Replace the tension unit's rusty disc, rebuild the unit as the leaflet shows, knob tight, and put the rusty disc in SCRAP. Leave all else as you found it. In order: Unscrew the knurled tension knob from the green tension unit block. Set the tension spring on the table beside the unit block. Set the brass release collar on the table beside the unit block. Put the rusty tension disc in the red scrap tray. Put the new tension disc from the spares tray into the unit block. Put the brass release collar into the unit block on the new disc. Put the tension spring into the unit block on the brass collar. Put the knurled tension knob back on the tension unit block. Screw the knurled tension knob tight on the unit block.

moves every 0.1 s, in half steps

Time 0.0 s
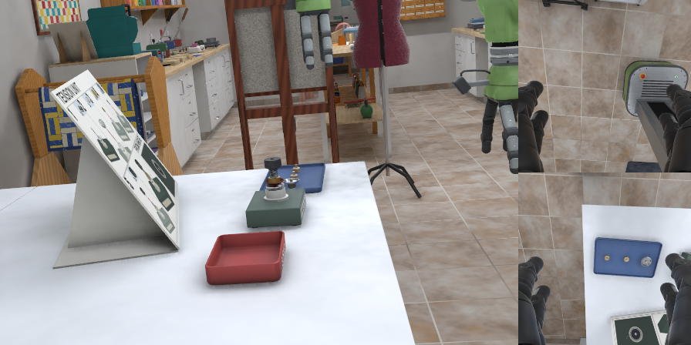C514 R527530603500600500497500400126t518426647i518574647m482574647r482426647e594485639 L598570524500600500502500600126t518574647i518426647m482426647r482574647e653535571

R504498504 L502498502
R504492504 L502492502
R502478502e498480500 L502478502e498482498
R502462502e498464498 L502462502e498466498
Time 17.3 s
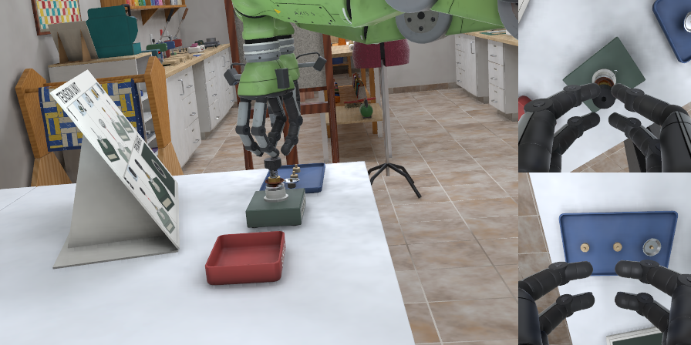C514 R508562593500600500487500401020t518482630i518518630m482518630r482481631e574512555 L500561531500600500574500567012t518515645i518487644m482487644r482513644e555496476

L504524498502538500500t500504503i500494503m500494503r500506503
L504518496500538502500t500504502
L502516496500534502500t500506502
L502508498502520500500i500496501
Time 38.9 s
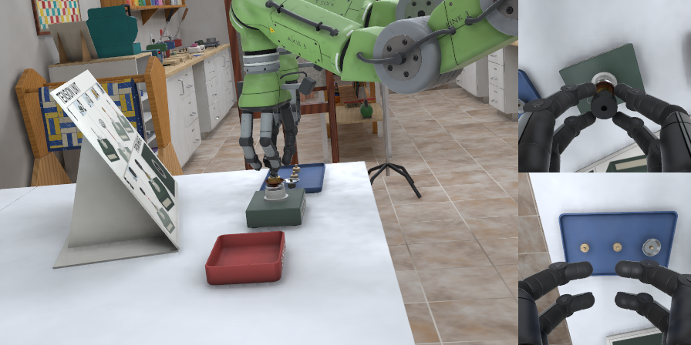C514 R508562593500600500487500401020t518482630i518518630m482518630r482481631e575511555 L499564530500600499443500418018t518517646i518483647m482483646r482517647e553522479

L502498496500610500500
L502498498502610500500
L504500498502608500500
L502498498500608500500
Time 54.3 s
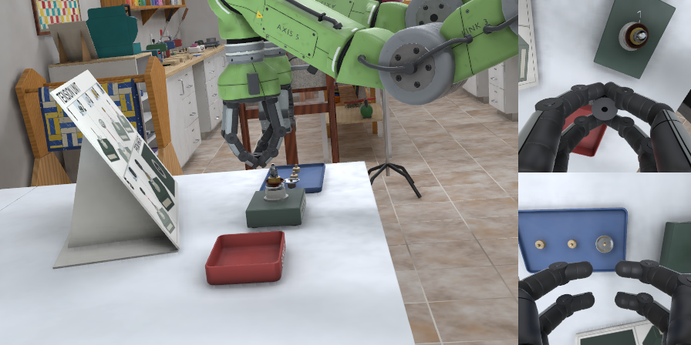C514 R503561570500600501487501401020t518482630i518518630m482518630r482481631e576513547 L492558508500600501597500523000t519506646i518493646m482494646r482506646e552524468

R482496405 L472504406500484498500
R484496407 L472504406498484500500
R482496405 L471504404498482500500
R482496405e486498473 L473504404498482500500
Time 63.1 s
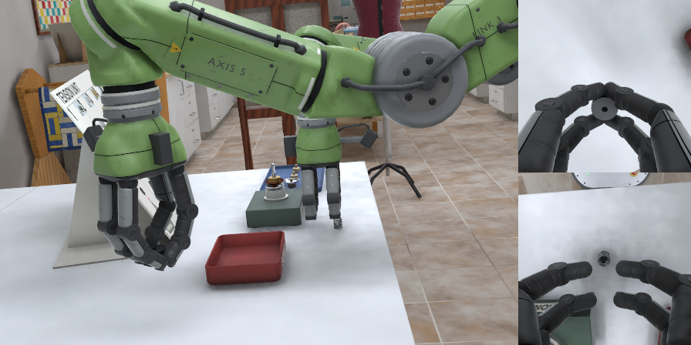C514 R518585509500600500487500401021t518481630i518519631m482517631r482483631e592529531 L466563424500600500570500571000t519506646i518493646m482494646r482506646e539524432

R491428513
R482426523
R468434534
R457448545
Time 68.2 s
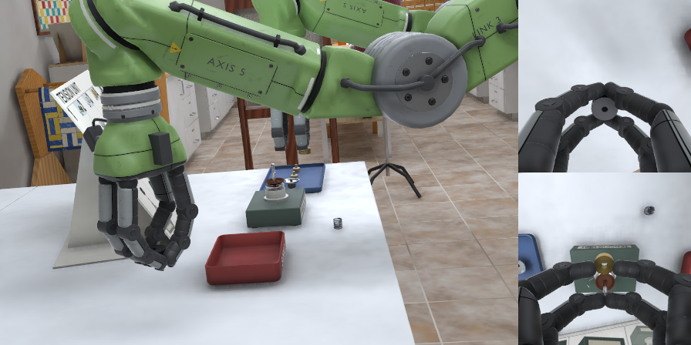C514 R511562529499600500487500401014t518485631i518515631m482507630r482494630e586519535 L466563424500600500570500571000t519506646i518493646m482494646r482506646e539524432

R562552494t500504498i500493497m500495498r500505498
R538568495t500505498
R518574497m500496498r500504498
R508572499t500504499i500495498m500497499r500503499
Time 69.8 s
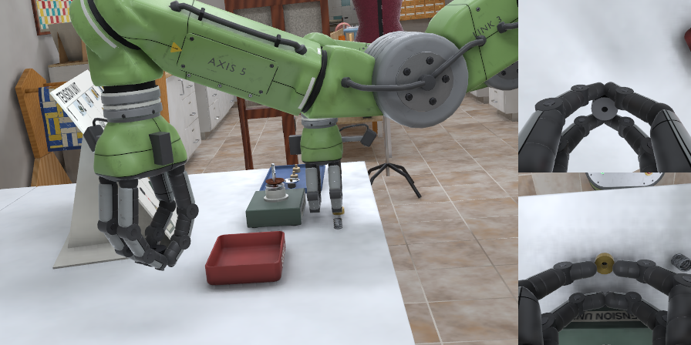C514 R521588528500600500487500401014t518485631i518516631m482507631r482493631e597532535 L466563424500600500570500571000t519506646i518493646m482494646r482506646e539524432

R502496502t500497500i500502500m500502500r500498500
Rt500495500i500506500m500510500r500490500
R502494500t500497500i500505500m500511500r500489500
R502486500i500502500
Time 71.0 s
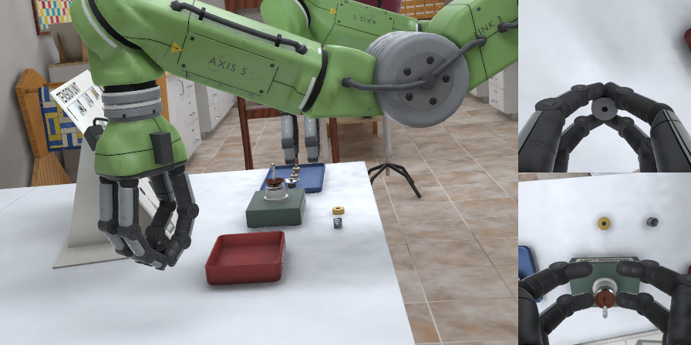C514 R511566529500600500487500401021t518481631i518518631m482518631r482481631e585522535 L466563424500600500570500571000t519506646i518493646m482494646r482506646e539524432

R441482510
R454492507
R470496504
R488498503
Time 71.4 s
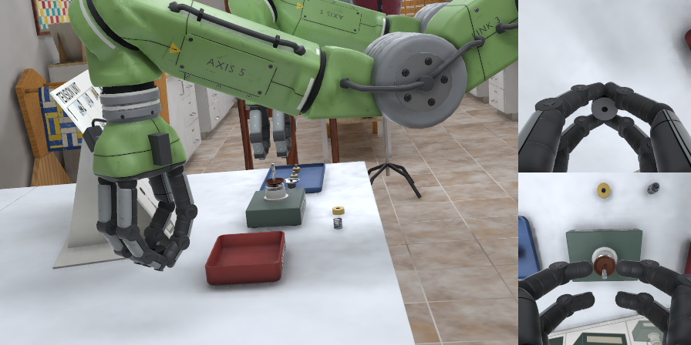C514 R500563531501600500487500401021t518481631i518518631m482518631r482481631e575519534 L466563424500600500570500571000t519506646i518493646m482494646r482506646e539524432

hold
hold
R502498500
R500502500
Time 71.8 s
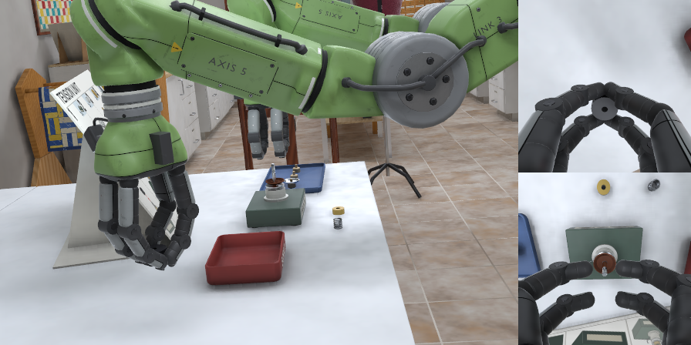C514 R500563531500600500487500401021t518481631i518518631m482518631r482481631e575519535 L466563424500600500570500571000t519506646i518493646m482494646r482506646e539524432

R500514500
R502528502
R504538502
R504540500
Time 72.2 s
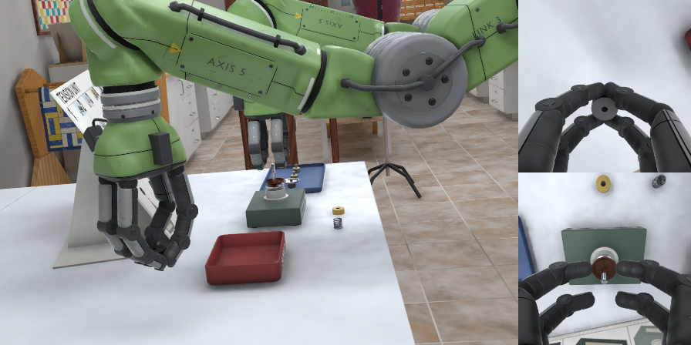C514 R499568531501600500487500401021t518481631i518518631m482518631r482481631e575522535 L466563424500600500570500571000t519506646i518493646m482494646r482506646e539524432

R502534500
R502526502
R502514502
hold
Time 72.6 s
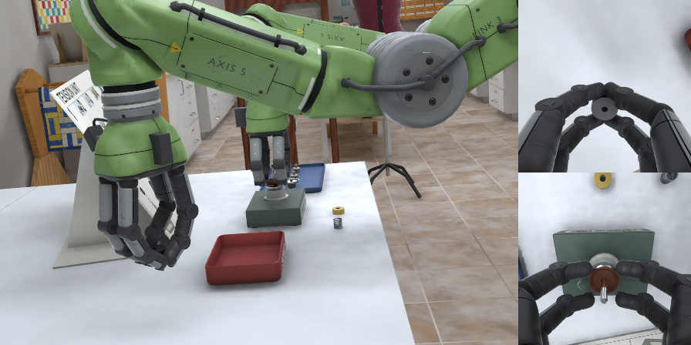C514 R499575531500600500487500401021t518481631i518518631m482518631r482481631e575525535 L466563424500600500570500571000t519506646i518493646m482494646r482506646e539524432

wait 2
Rt500505500i500494500m500495500r500506500
hold
Rt500505499i500494499m500495499r500506499
Rt500503499i500494499m500495499r500506499
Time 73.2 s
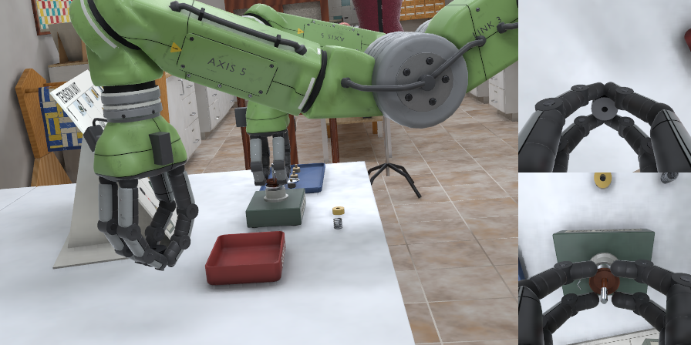C514 R499575531500600500487500401011t518486631i518513631m482514631r482487631e576525535 L466563424500600500570500571000t519506646i518493646m482494646r482506646e539524432

Rt500503500i500494500m500495500r500505500
Rt500498500i500500499m500495500r500499500
Ri500500499m500495500r500499499
Rm500494499
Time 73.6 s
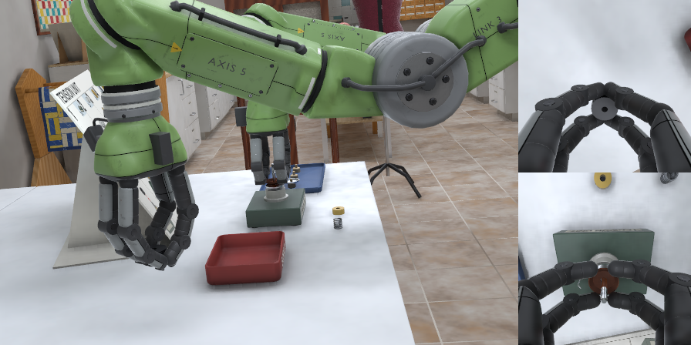C514 R499575531500600500487500401010t518486631i518512631m482510631r482488631e575525535 L466563424500600500570500571000t519506646i518493646m482494646r482506646e539524432

Rm500495500
Rt500503499i500497498m500499499r500503499
R504500502t500505498i500494497m500497497r500506498
Rr500505498
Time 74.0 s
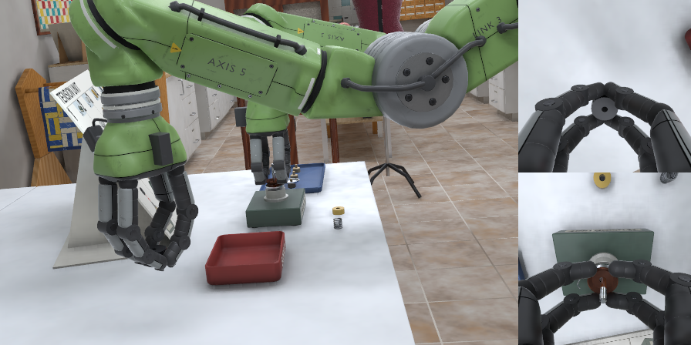C514 R499575530500600500487500401010t518486631i518512631m482508630r482489630e576525535 L466563424500600500570500571000t519506646i518493646m482494646r482506646e539524432

R502494502t500505498m500495497
R502484502m500496498r500504498
R502474502
R504466500
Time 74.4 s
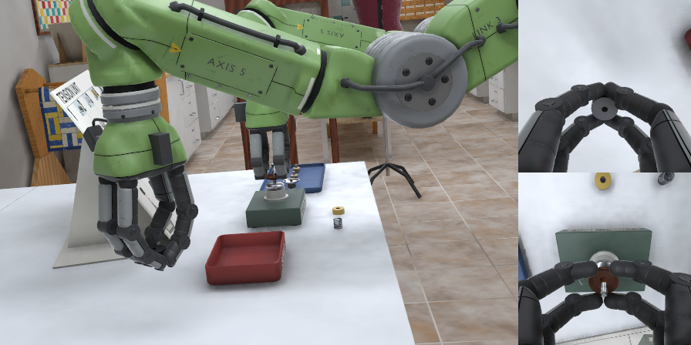C514 R499573531500600500487500401010t519487631i518512631m482507630r482490630e575524535 L466563424500600500570500571000t519506646i518493646m482494646r482506646e539524432

R504458500
R502456502
R500462496
R499474484
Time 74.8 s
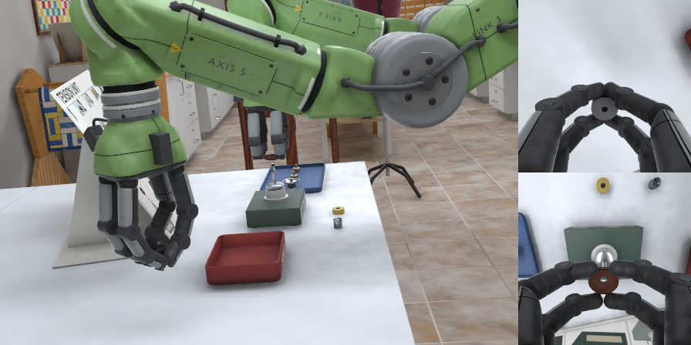C514 R499563530500600500487500401010t519487631i518512631m482506629r482490630e574520534 L466563424500600500570500571000t519506646i518493646m482494646r482506646e539524432

R494484464
R488492443
R485498427
R482498415500498500500
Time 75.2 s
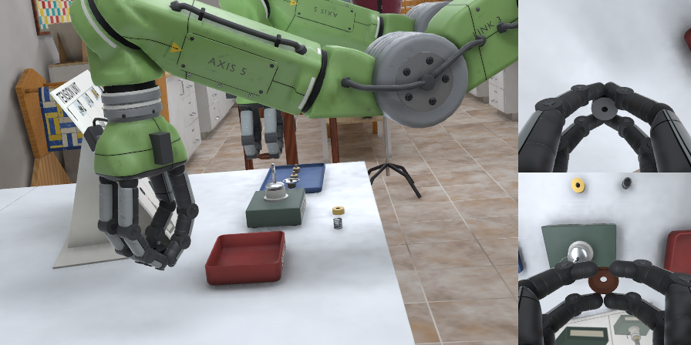C514 R497562519501600500487501401010t519487631i518512631m482506629r482490630e570518530 L466563424500600500570500571000t519506646i518493646m482494646r482506646e539524432

R482500409
R482500409
R482502409498498502500
R482504409
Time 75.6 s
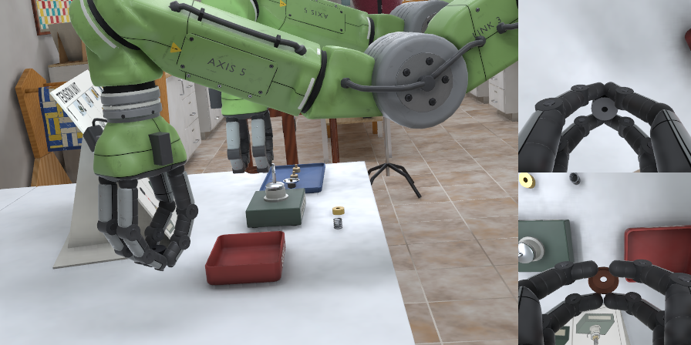C514 R492562498501600501489501401010t519487631i518512631m482506629r482490630e563517521 L466563424500600500570500571000t519506646i518493646m482494646r482506646e539524432

R482514413
R482526417498498502500
R485538429
R489548449
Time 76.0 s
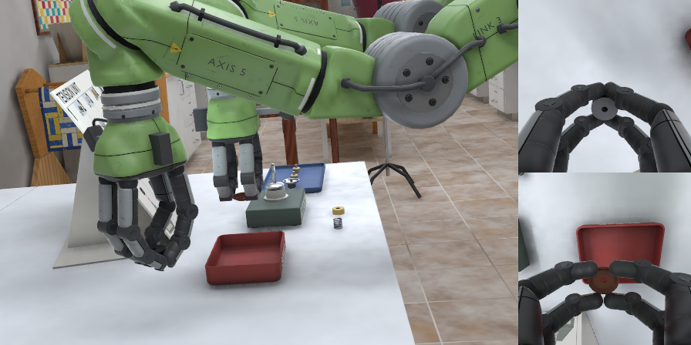C514 R488567482501600501490501401010t519487631i518512631m482506629r482490630e556517512 L466563424500600500570500571000t519506646i518493646m482494646r482506646e539524432

R494548470496498502500
R501540488
R504526500
R502510504
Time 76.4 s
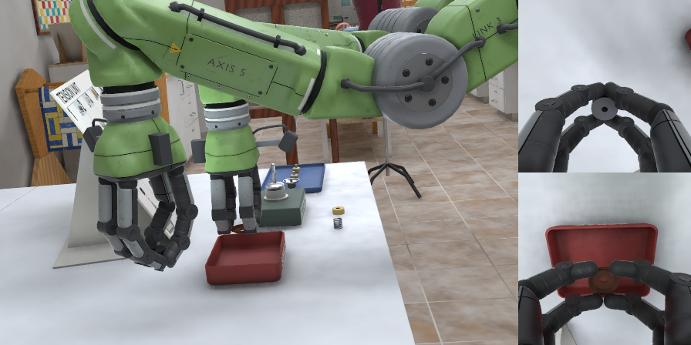C514 R487577475501600500491500400010t519487631i518512631m482506629r482490630e556519510 L466563424500600500570500571000t519506646i518493646m482494646r482506646e539524432

hold
hold
R500514502
R498530504
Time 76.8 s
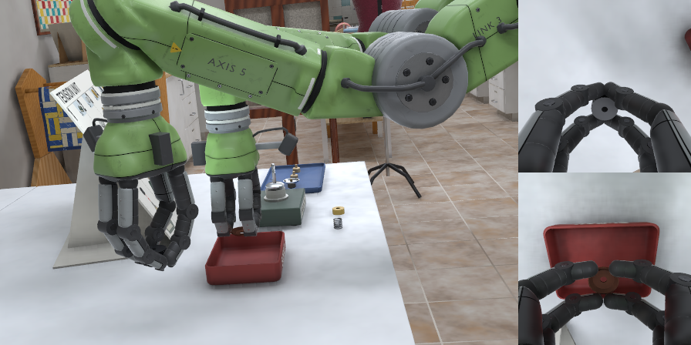C514 R486578475500600500491500400010t519487631i518512631m482506629r482490630e556520510 L466563424500600500570500571000t519506646i518493646m482494646r482506646e539524432

R498538504
R500540504
R504534504
R504522504
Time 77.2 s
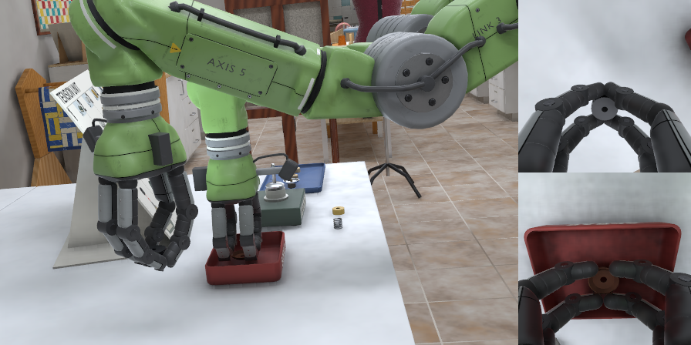C514 R486587476501600500491500400010t519487631i518512631m482506629r482490630e555522510 L466563424500600500570500571000t519506646i518493646m482494646r482506646e539524432

R504510502
hold
hold
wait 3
R502496504
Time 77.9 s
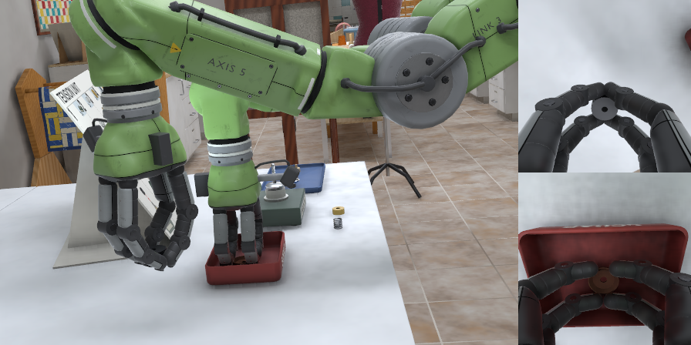C514 R486588476500600500491500400010t519487631i518512631m482506629r482490630e555522511 L466563424500600500570500571000t519506646i518493646m482494646r482506646e539524432

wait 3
Rt500503498i500494497m500498499r500502499
R502496502t500500499i500499498m500504500r500498500
Rt500496500i500504499m500510501r500493501
R502496502t500495500i500506499m500512501r500492501
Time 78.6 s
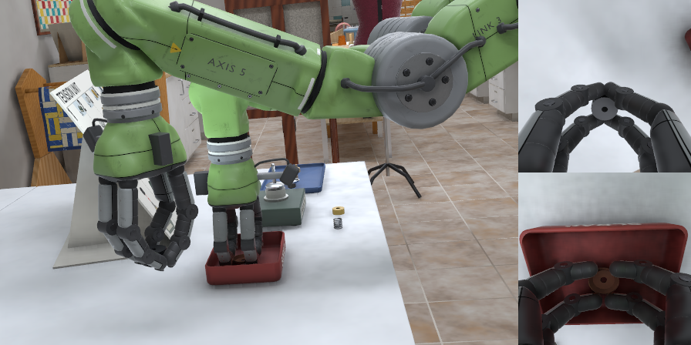C514 R486588476500600500491500400011t519486631i518513630m482509629r482488630e555522511 L466563424500600500570500571000t519506646i518493646m482494646r482506646e539524432

R504496502i500507500m500511501r500493501
R504494502i500504501m500505501
R502490502
R502486502
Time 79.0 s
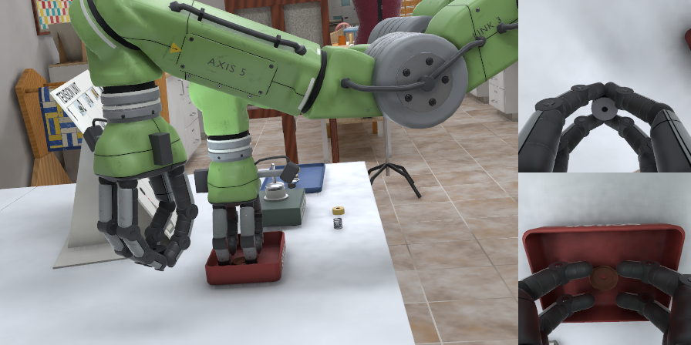C514 R486587476500600500491500400022t519481631i518519631m482519631r482481631e556522511 L466563424500600500570500571000t519506646i518493646m482494646r482506646e539524432

R502480502i500499500
R504470502
R505448508
R507430518
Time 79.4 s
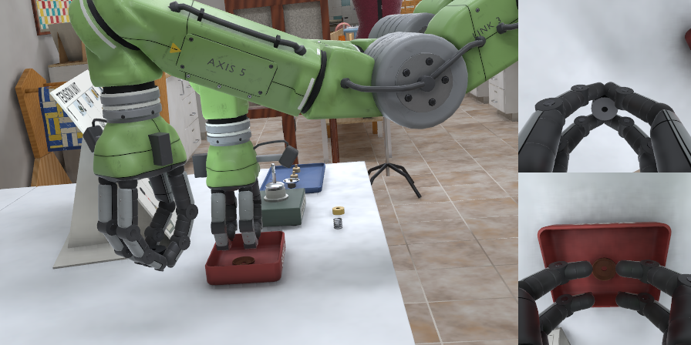C514 R486580476500600500491500400021t519481631i518518631m482519631r482481631e556521511 L466563424500600500570500571000t519506646i518493646m482494646r482506646e539524432

R509424538
R514430557
R519444577
R522458589502502498500
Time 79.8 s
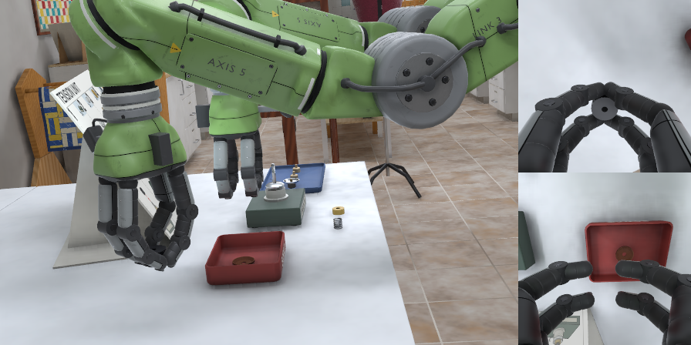C514 R489565488499600499491499400021t519481631i518518631m482519631r482481631e559519517 L466563424500600500570500571000t519506646i518493646m482494646r482506646e539524432

R523472597
R523482599
R523492599
R523498601
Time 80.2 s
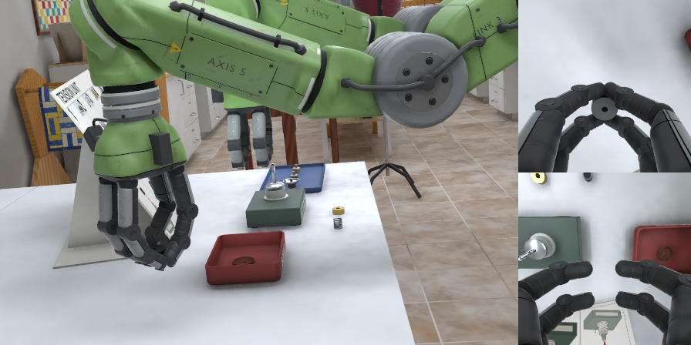C514 R493561508500600499490499401021t519481631i518518631m482519631r482481631e566519526 L466563424500600500570500571000t519506646i518493646m482494646r482506646e539524432

R523500603
R525500603502502498500
R525500601
R525500601
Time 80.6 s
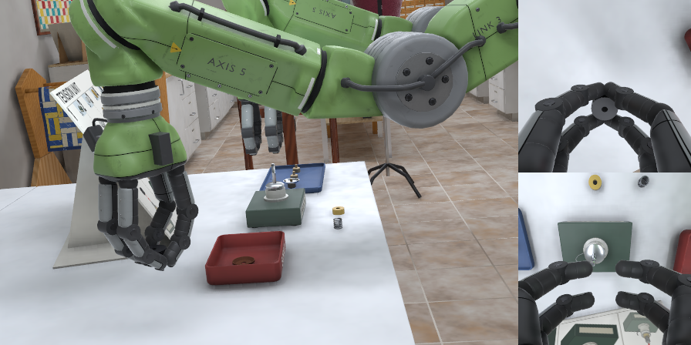C514 R498561530500600499489499401021t519481631i518518631m482519631r482481631e572520534 L466563424500600500570500571000t519506646i518493646m482494646r482506646e539524432

R525500601
R523502601502502500500
R523506601
R525512599
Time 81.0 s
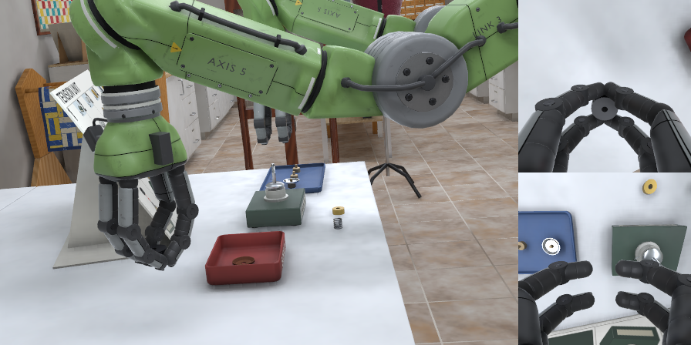C514 R502561552500600500488500401021t519481631i518518631m482519631r482481631e576520541 L466563424500600500570500571000t519506646i518493646m482494646r482506646e539524432

R522526593
R520540583
R516552563502502500500 L502498500
R513558541
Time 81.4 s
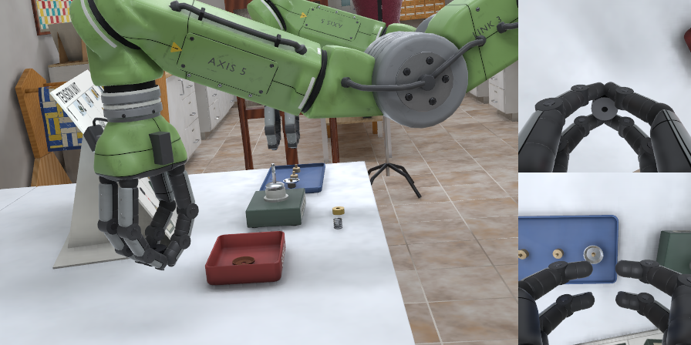C514 R506570570500600500488500401021t519481631i518518631m482519631r482481631e578524546 L466563424500600500570500571000t519506646i518493646m482494646r482506646e539524432

R507552522
R503538508
R504520502
R504504500
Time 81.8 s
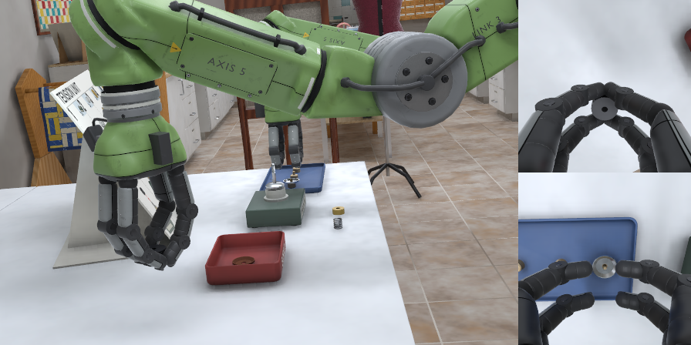C514 R507578573501600500488500401021t519481631i518518631m482519631r482481631e579528546 L466563424500600500570500571000t519506646i518493646m482494646r482506646e539524432

hold
hold
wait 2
R502500498
hold
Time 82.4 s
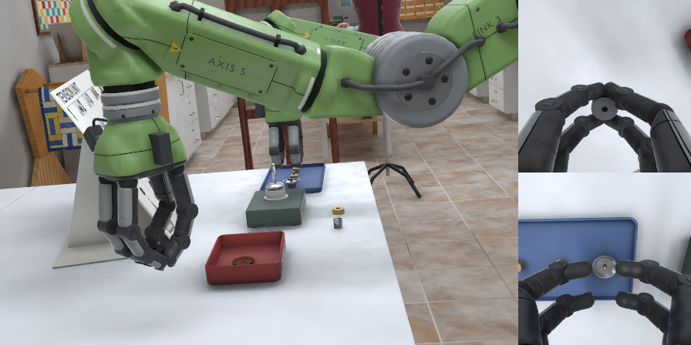C514 R507578572500600500488500401021t519481631i518518631m482519631r482481631e579528546 L466563424500600500570500571000t519506646i518493646m482494646r482506646e539524432

R502500498
hold
hold
R504508502
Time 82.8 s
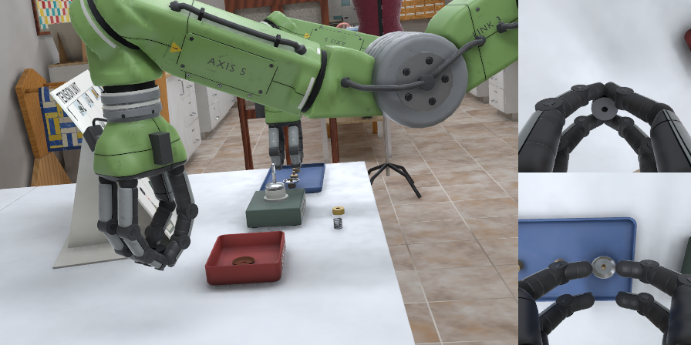C514 R507579572500600500488501401021t519481631i518518631m482519631r482481631e579528546 L466563424500600500570500571000t519506646i518493646m482494646r482506646e539524432

R504520502
R504526500
R502526500
R502522500
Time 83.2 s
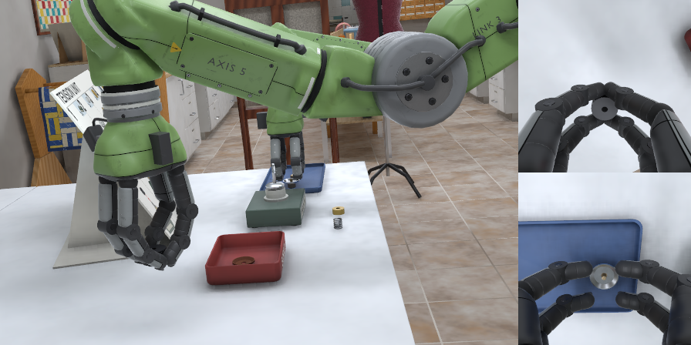C514 R507585572500600500488500401021t519481631i518518631m482519631r482481631e579531546 L466563424500600500570500571000t519506646i518493646m482494646r482506646e539524432

R502518500
hold
R502502500
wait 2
Rt500503500i500497500m500497500r500503500
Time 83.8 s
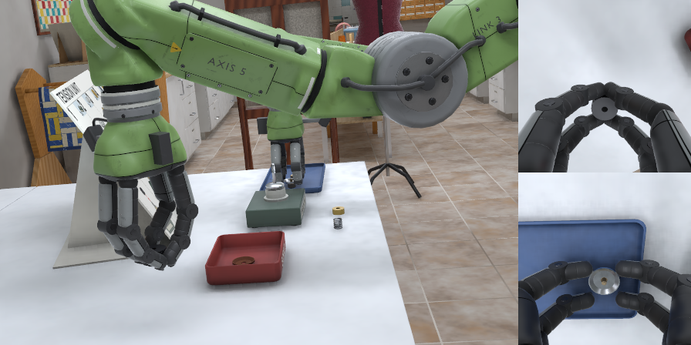C514 R507587572500600500488500401021t519481631i518518631m482519631r482481631e580532546 L466563424500600500570500571000t519506646i518493646m482494646r482506646e539524432

Rt500505500i500495500m500495500r500505500
Ri500495500m500495500r500505500
Rt500504500i500495500m500494500r500505500
Rt500503500i500495500m500494500r500505500
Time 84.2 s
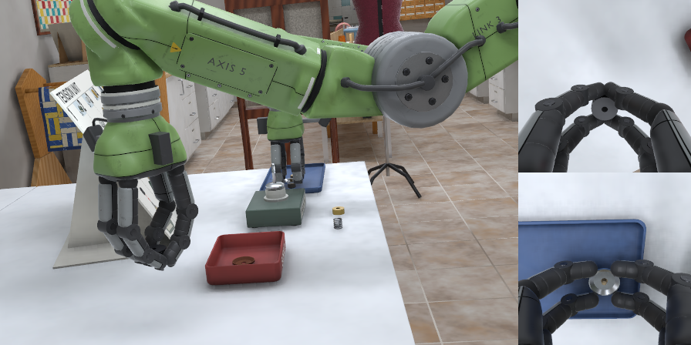C514 R507587572500600500488500401012t519486631i518514631m482514631r482486631e580532546 L466563424500600500570500571000t519506646i518493646m482494646r482506646e539524432

Rt500503500i500495500m500494500r500505500
Rt500499499i500498499m500499499r500501499
Rt500501498i500496497m500497497r500504497
Ri500495496m500496496r500505496
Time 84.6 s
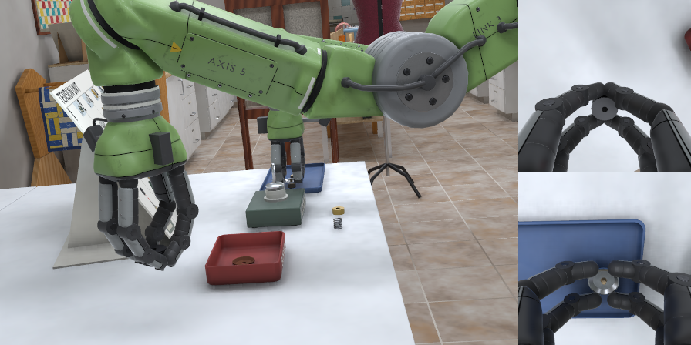C514 R507586572500600500488501401008t519487630i518511631m482510630r482489630e580531546 L466563424500600500570500571000t519506646i518493646m482494646r482506646e539524432

R502496500i500497498m500498498r500503498
R502490500m500498499
R502484500
R504478500
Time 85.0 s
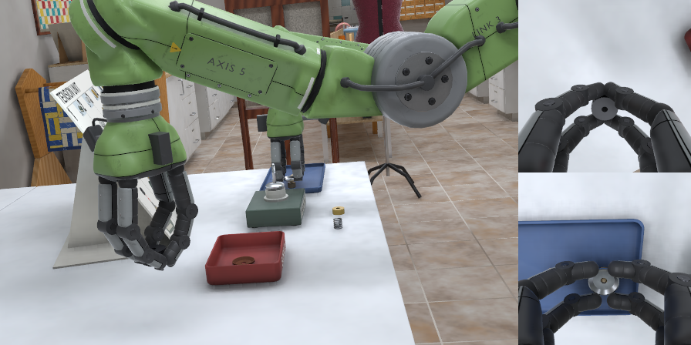C514 R507585572500600500488500401007t519487630i518511630m482510630r482489630e580531546 L466563424500600500570500571000t519506646i518493646m482494646r482506646e539524432

R502464500
R502450498
R499436490
R496428476
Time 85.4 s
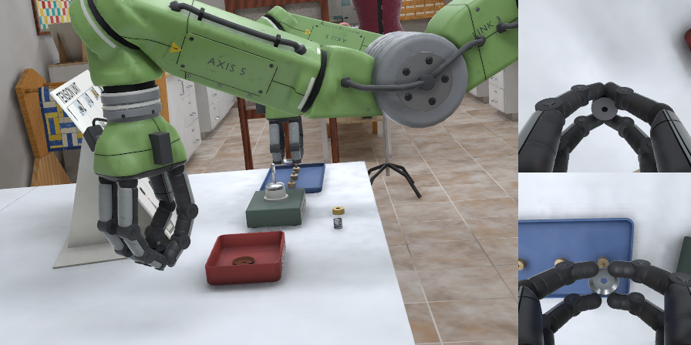C514 R507574571500600501488501401007t519487630i518511630m482510630r482489630e579527546 L466563424500600500570500571000t519506646i518493646m482494646r482506646e539524432

R493434452i500496498m500497499
R489446433t500502499m500497498r500504498
R486462417i500495497m500496498
R484478407
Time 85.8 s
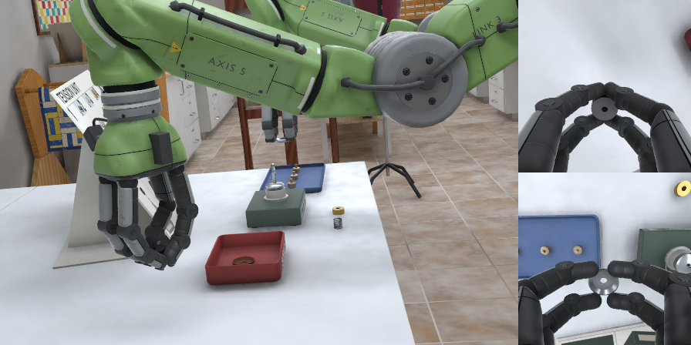C514 R505563558500600501488501401007t519487630i518511630m482509630r482489630e577522542 L466563424500600500570500571000t519506646i518493646m482494646r482506646e539523432

R484490405
R486496407e484494475
R486500417e486492477
R489504431e487498481
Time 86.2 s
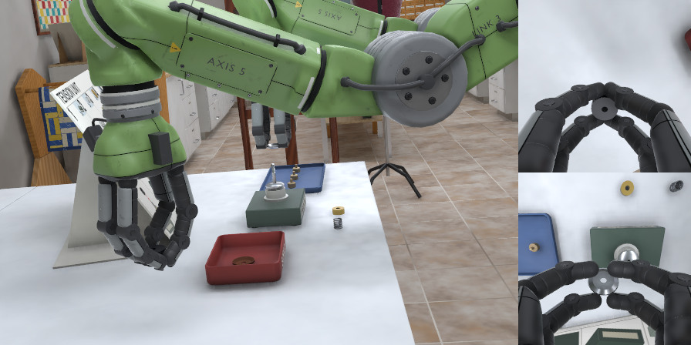C514 R501562537500600501488501401007t519487630i518511630m482509630r482489630e575521536 L466563424500600500570500571000t519506646i518493646m482494646r482506646e539523432

R495512454e491504487
R498516476i500496498m500498499
R501510492t500501499i500497498r500503498
hold
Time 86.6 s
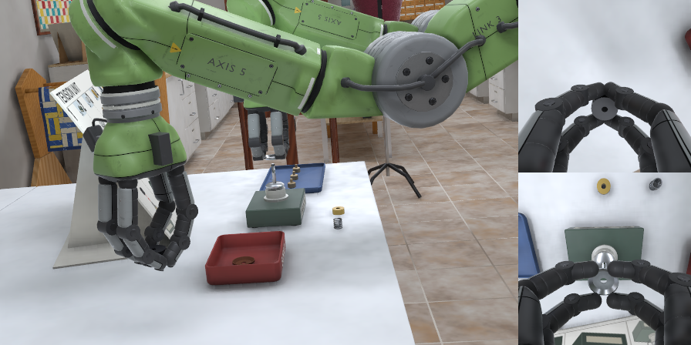C514 R499564530500600501488501401007t519487630i518511630m482509630r482489630e574522534 L466563424500600500570500571000t519506646i518493646m482494646r482506646e539523432

hold
R502500502498500500500
hold
hold
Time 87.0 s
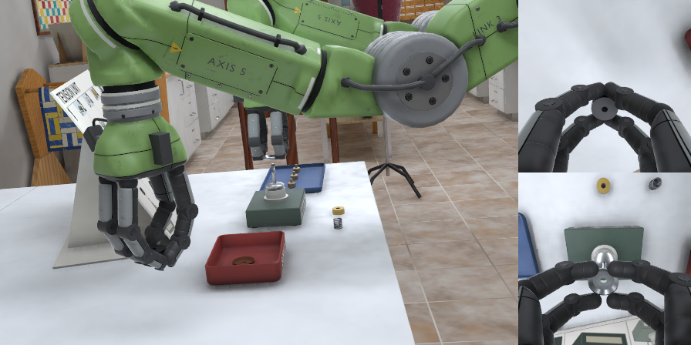C514 R499565531500600500488500401007t519487630i518511630m482509630r482489630e574522534 L466563424500600500570500571000t519506646i518493646m482494646r482506646e539523432

R504502500
R504506498
R504508500
R502506500
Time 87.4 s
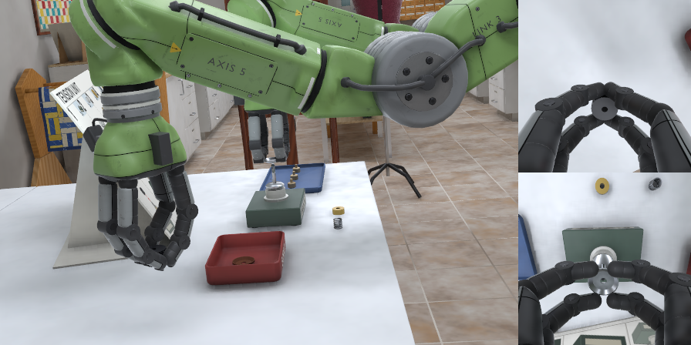C514 R500566530500600500488500401007t519487630i518511630m482509630r482489630e574523534 L466563424500600500570500571000t519506646i518493646m482494646r482506646e539523432

R502504502
R502504502
R502506502
R502504500
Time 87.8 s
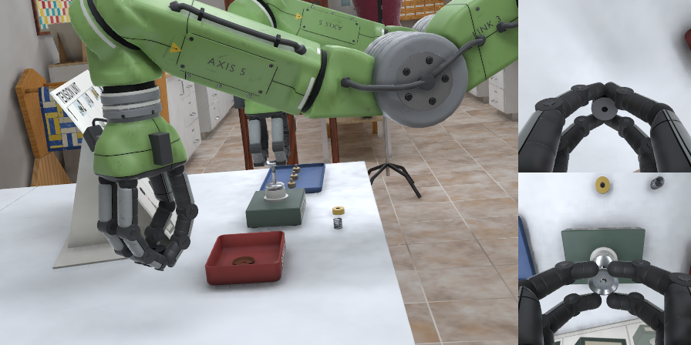C514 R500567530500600500488500401007t519487630i518511630m482509630r482489630e574524534 L466563424500600500570500571000t519506646i518493646m482494646r482506646e539523432

hold
hold
hold
R504510502
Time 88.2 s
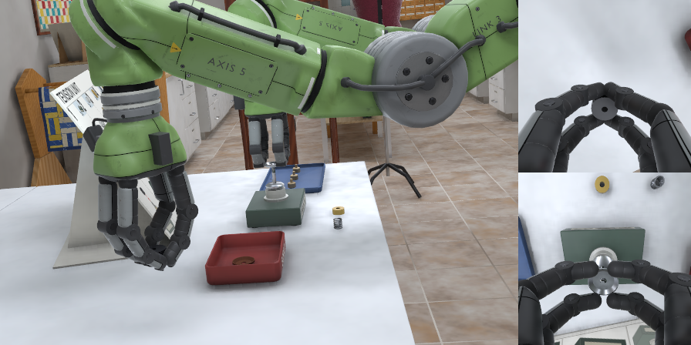C514 R500568530500600500488500401007t519487630i518511630m482509630r482489630e574524534 L466563424500600500570500571000t519506646i518493646m482494646r482506646e539523432

R504520502
R502524502
R502522500
R502520500r500503499
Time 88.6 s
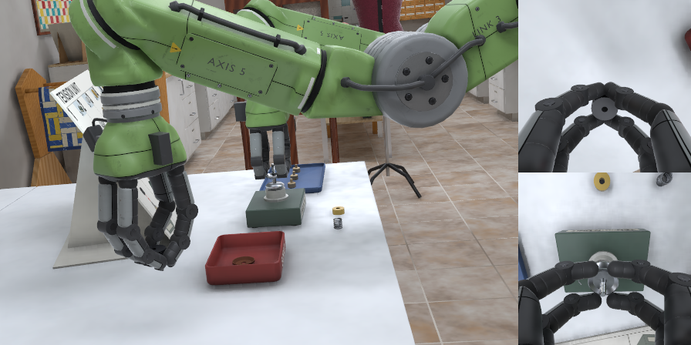C514 R500573530501600500488500401007t519487630i518511630m482509630r482489630e575526534 L466563424500600500570500571000t519506646i518493646m482494646r482506646e539523432

R504516500
hold
hold
R502500502
